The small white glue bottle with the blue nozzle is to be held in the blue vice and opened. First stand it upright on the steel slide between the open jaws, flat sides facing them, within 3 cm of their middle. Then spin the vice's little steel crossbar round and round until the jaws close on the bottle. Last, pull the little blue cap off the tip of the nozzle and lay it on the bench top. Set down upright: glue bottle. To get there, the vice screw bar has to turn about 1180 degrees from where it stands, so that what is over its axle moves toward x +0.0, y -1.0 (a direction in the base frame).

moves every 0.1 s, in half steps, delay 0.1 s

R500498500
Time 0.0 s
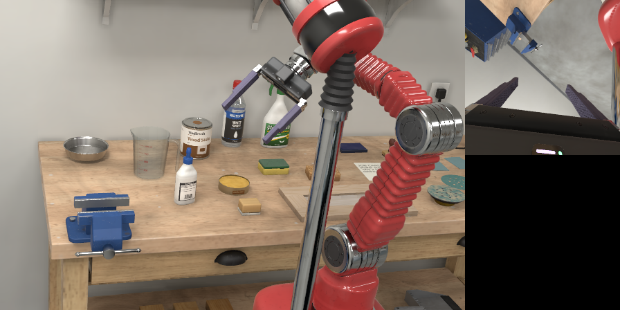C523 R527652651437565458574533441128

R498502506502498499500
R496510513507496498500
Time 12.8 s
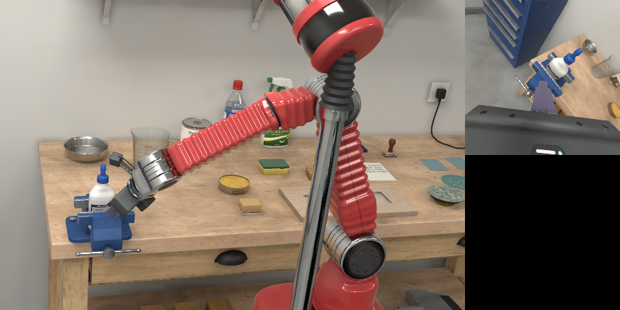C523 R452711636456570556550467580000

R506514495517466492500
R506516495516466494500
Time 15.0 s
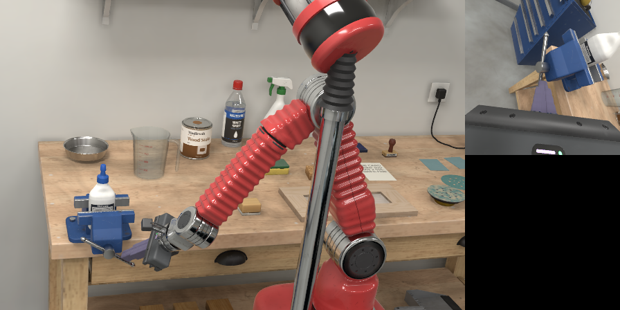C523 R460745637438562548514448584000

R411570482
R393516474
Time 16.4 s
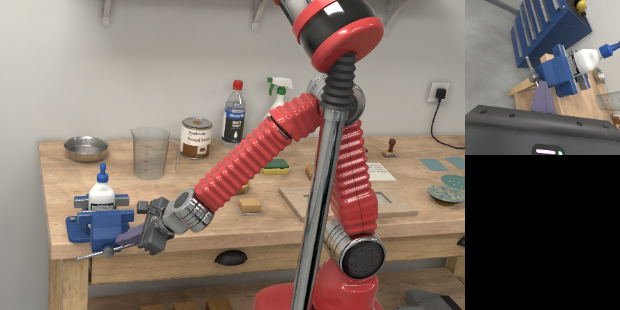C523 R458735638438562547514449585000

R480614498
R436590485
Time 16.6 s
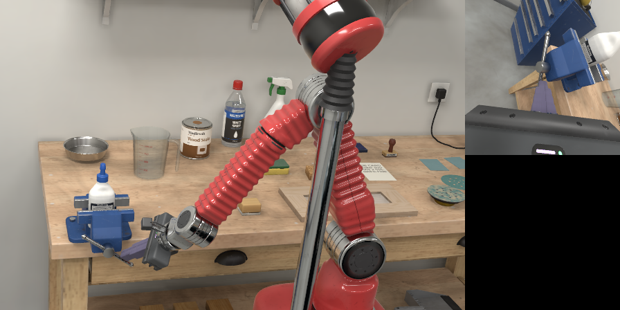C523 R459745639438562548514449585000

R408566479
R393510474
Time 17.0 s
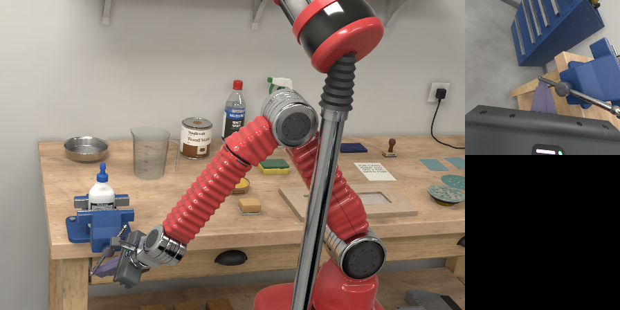C523 R443754635440563549514448584000

R441396487
R487380502
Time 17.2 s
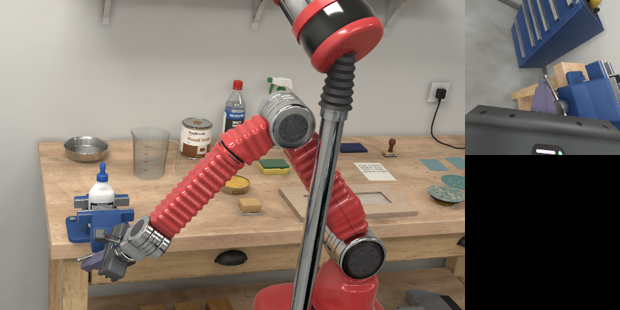C523 R436747632441564549514448584000

R527384514499498502500
R567408526
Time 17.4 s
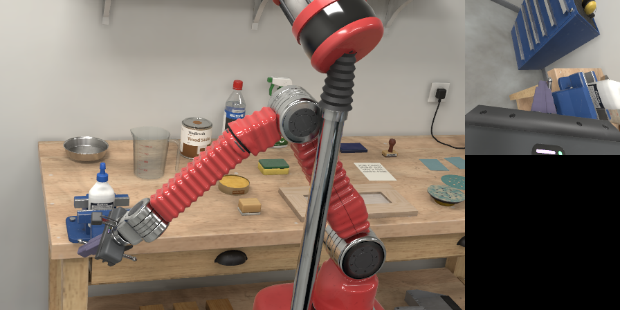C523 R436736632441564548513448585000

R592438536
R605484541
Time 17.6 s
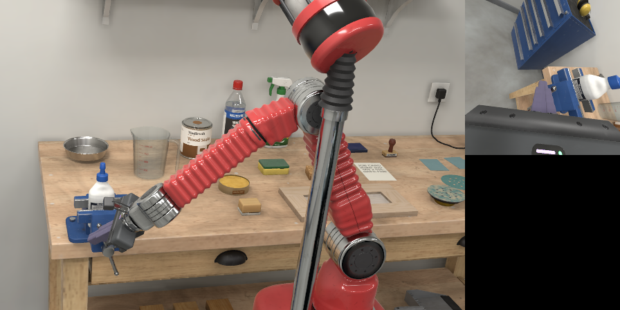C523 R443729634440564548513449585000

R603528539
R583572531
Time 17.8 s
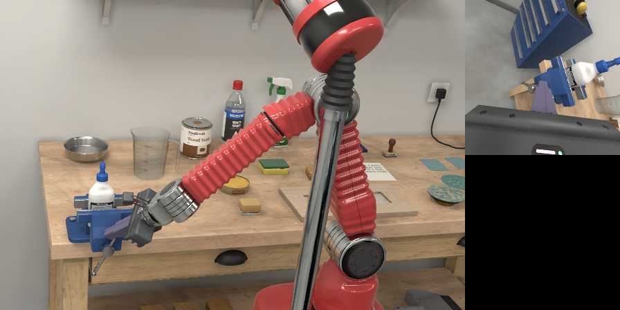C523 R452728638439564547513449585000

R558602521
R518616510
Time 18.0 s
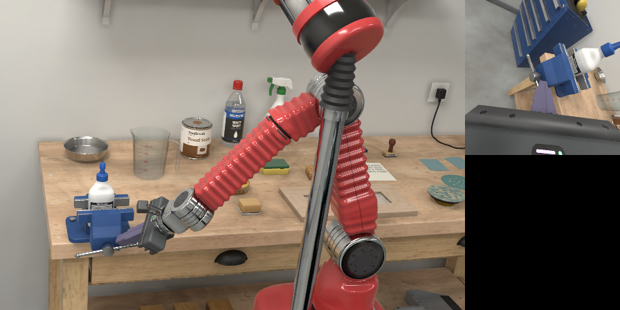C523 R458735640438563547513449585000

R474612496
R434586484
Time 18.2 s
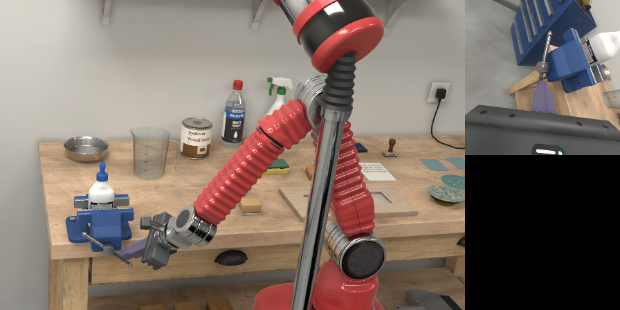C523 R458745640438562548514449585000

R408560479
R395504473
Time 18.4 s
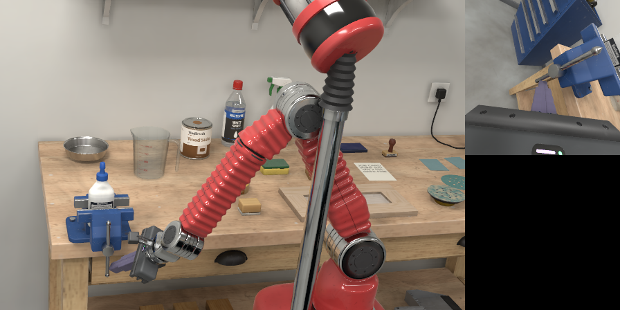C523 R451754638439563548514448585000

R400460472
R421422479
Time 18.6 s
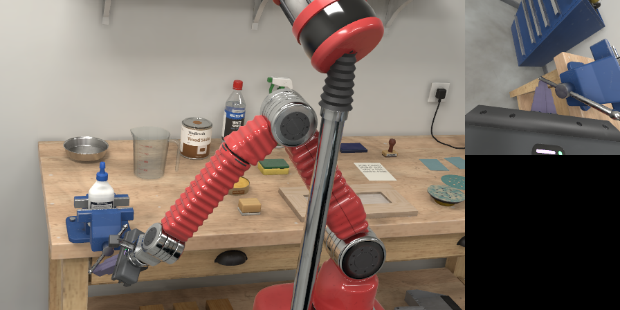C523 R441754636440564549514448584000

R450392487
R493380502
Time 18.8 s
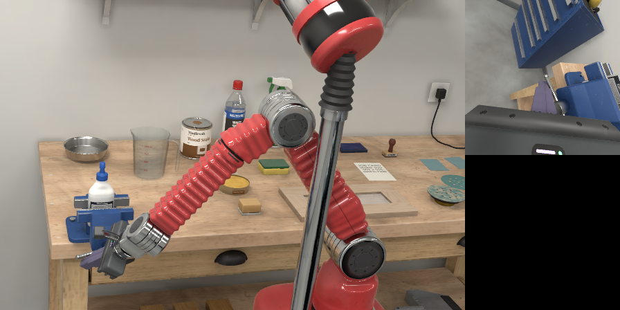C523 R435746634441564549514448585000

R533386516
R573412528
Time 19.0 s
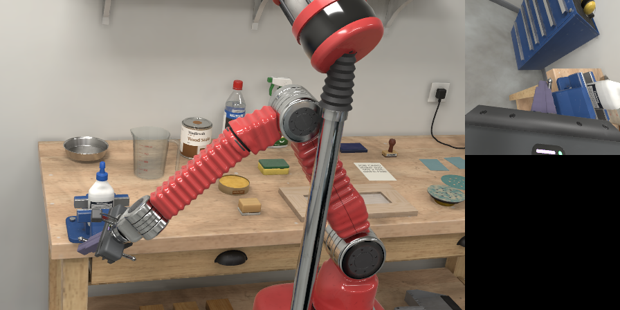C523 R435735634441564548513449585000

R596442537
R607490540
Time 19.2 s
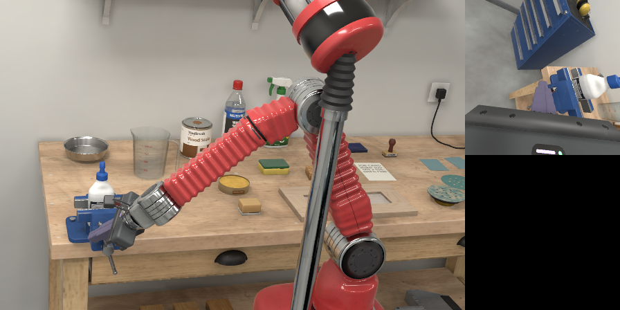C523 R443729636440564548513449585000

R603534539
R581576530
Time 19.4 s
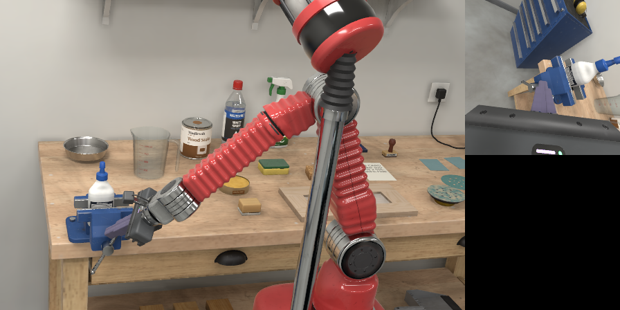C523 R452728639439563547513449585000

R556606521
R514618508
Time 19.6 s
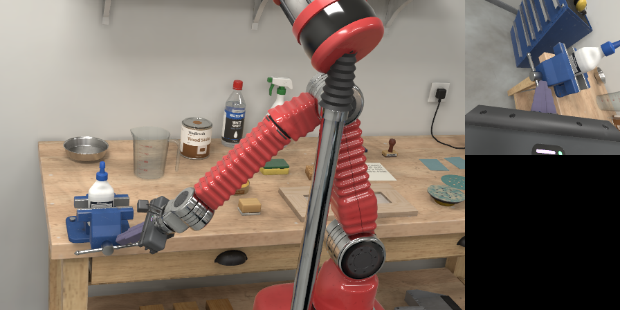C523 R458736642438562547513449585000

R470610495
R430584483
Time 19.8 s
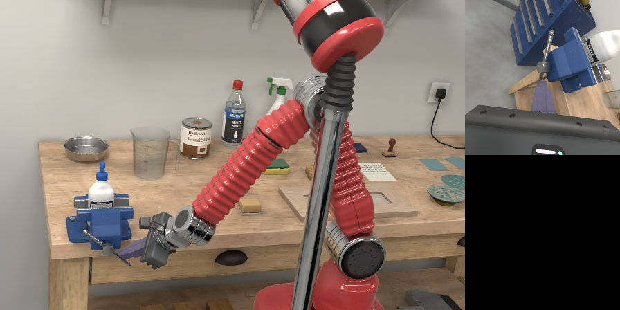C523 R458746642438562548514449585000

R406556478
R405506476
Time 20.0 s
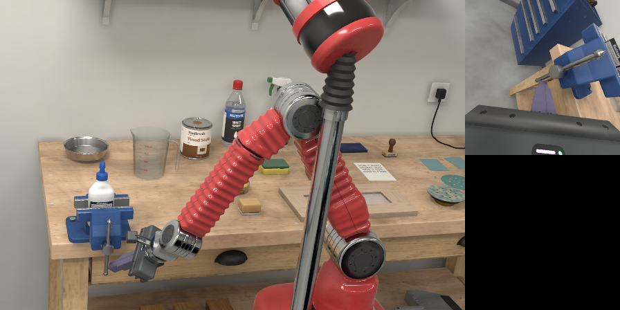C523 R450754640439563548514448584000

R417472477
R438456484
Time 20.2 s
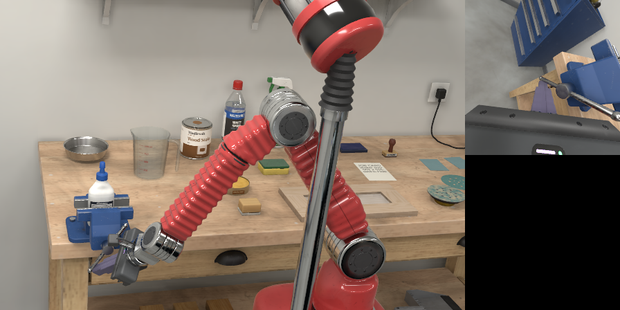C523 R441754637440564549514448584000

R458448487
R475452495
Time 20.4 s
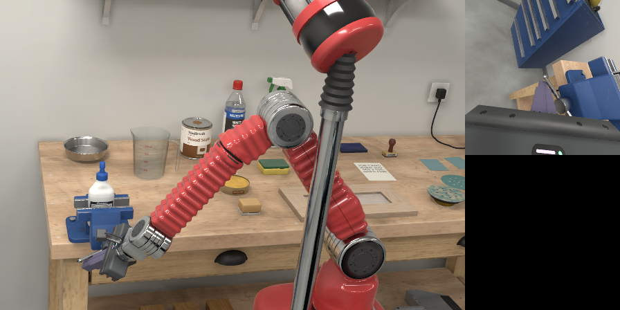C523 R436750636440564549514448584000

R484460497
R490472499
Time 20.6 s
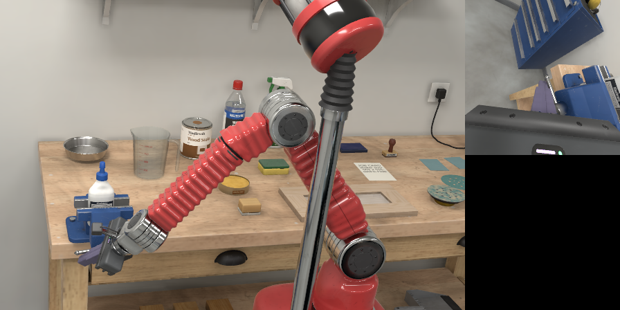C523 R434747635441564549513448585000

hold
R494480498
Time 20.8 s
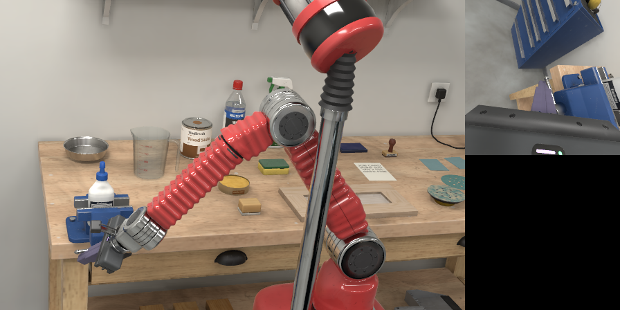C523 R434746635441565548513449585000

hold
hold
R499488496
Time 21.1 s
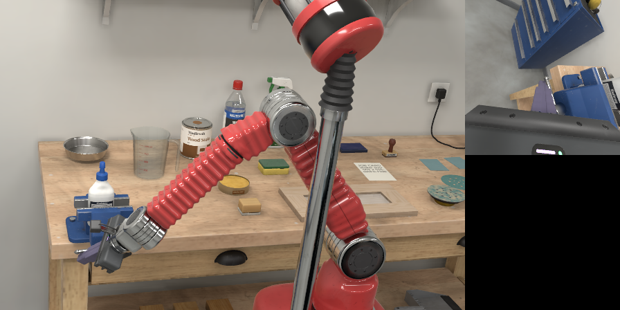C523 R434746635441565548513449585000

R503492488
R511494478
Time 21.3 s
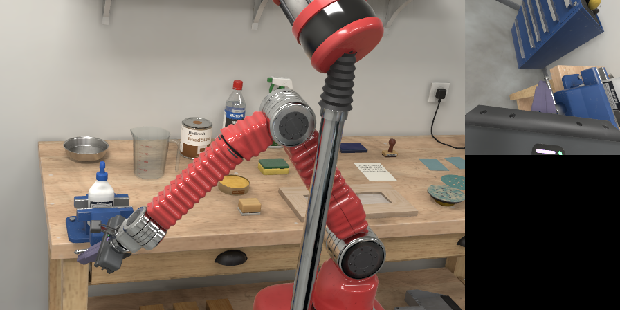C523 R434746635441565548513449585000

R517488470498500501500
R524474469494504500500
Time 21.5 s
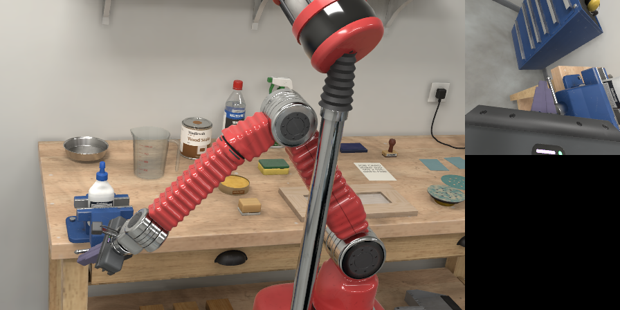C523 R435746632440564548513449585000

R525450478488506499540
R525424493484508499500
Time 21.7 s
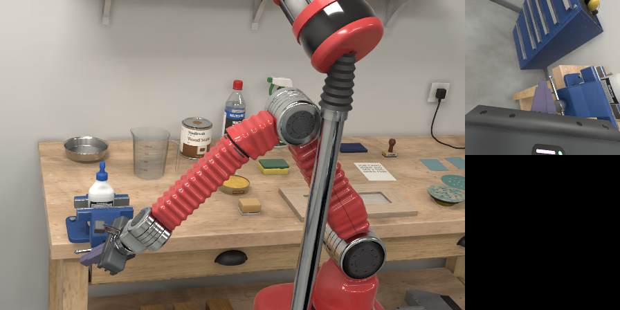C523 R437743630441565547515451586000

R524404505480508498500
R523394515476510497500
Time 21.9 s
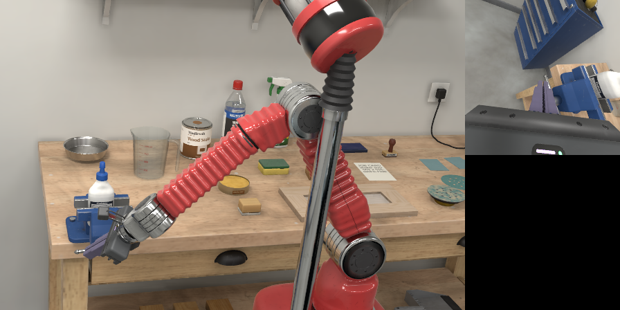C523 R440735629442568545517456588007

R523390521476510497500
R518394530476512497500
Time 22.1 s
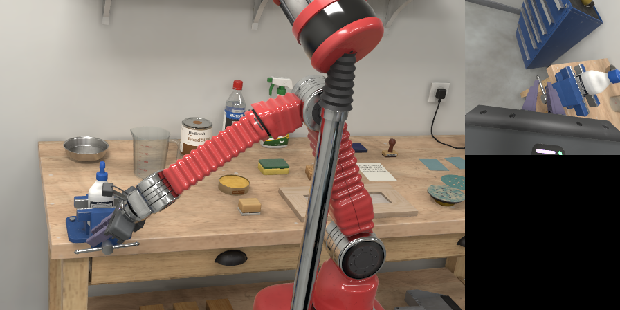C523 R442724631444572541520464591025

R515398540476512497500
R507404552476512497500
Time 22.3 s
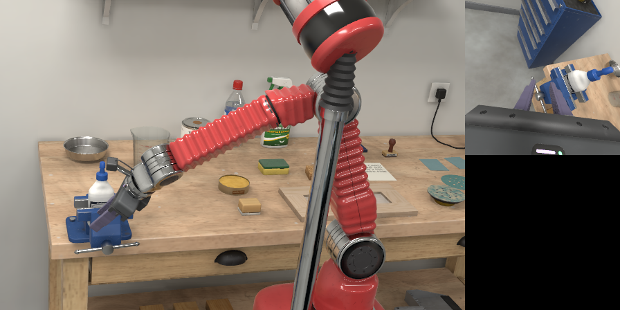C523 R444714634446576537523471593040

R507406562476512497500
R502410570476510495500
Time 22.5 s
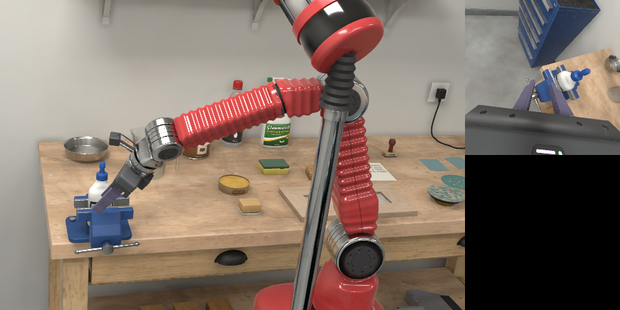C523 R445704639448579532526479594040

R502412571476510497500
R501418567478510498500
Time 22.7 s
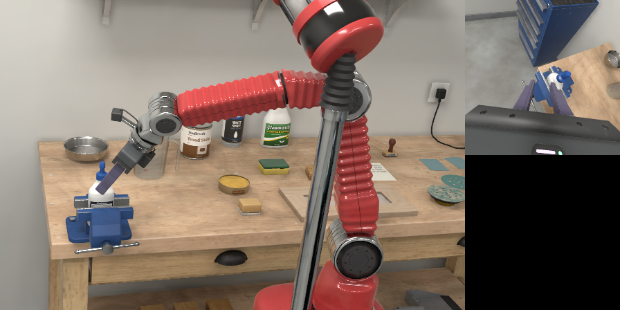C523 R445695646450583527529487595040

R503424559482510499500
R501440546486508498500
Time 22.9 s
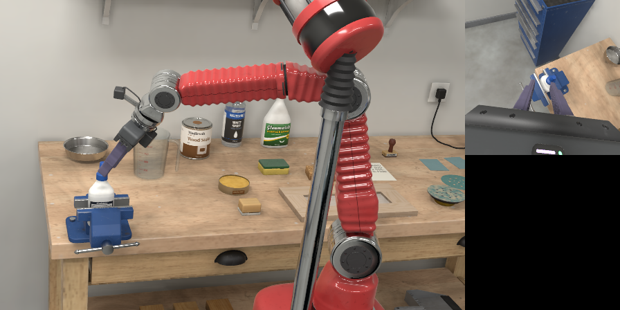C523 R446687653452585522532494595040

R500458534490506499500
R499478518494504498500
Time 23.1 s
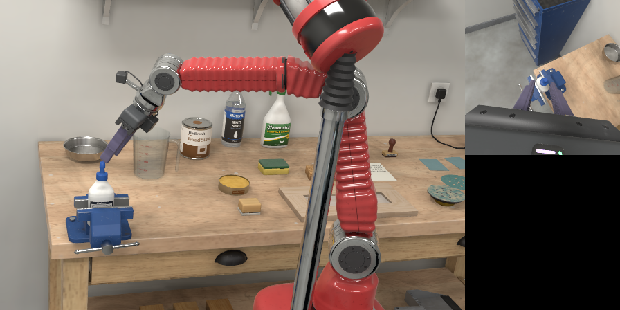C523 R446682657453586519534499594040

hold
R500498500
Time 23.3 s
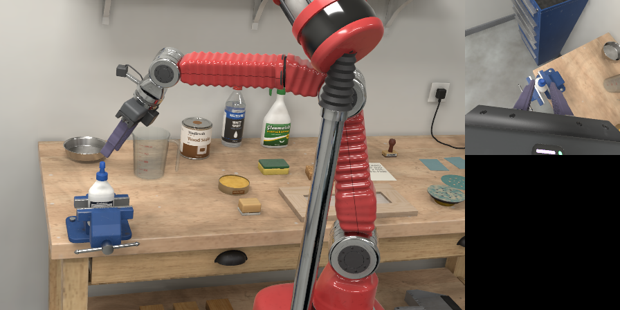C523 R446680659453587518535500594040

hold
hold
R496506501
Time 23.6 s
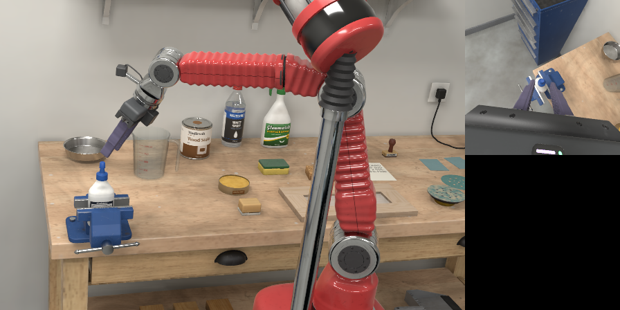C523 R446680659453587518536500593040

R491516502500500500490
R484530506
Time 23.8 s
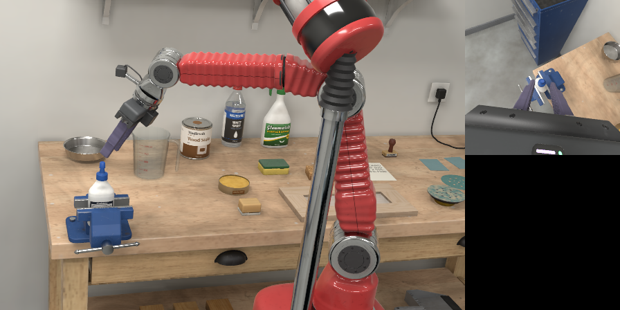C523 R445681659453587518536500593040

R479538506
R477538506
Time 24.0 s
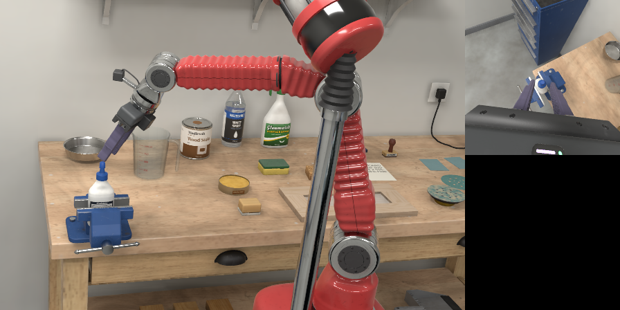C523 R444684659453587518536500593038

R482532505
R488522505
